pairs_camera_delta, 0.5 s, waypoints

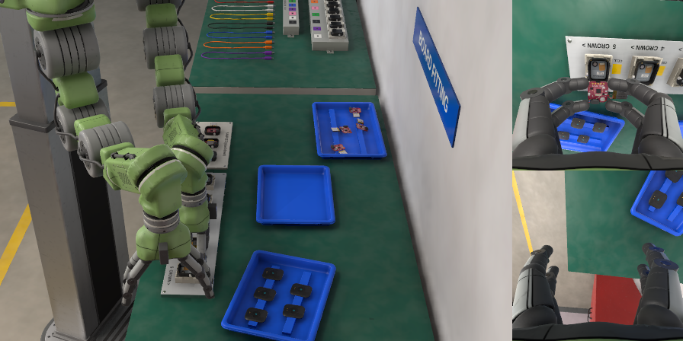R -159 213 1298, 0 83 55, 99 -7 11, 126, tips 18 -74 147, 18 74 147, -18 74 147, -18 -74 147. L -130 183 1556, 0 83 55, 2 -55 83, 24, tips 18 20 130, 18 -19 130, -18 -19 131, -18 20 131. Base. Camera 1883, 0 -83 -55

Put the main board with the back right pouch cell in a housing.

R: position x=+0 y=-1 z=+0 index index_x=+0 index_y=+0 index_z=+0 middle middle_x=+0 middle_y=+0 middle_z=+0 | L: position x=-11 y=+11 z=+9 rotation rx=+0.0 ry=+0.7 rz=-0.1 grip=-15 thumb thumb_x=+0 thumb_y=-4 thumb_z=-2 index index_x=+0 index_y=+8 index_z=-3 middle middle_x=+0 middle_y=+8 middle_z=-4 ring ring_x=+0 ring_y=-9 ring_z=-4 | base forward=+0 left=-1 turn_left=+0.0
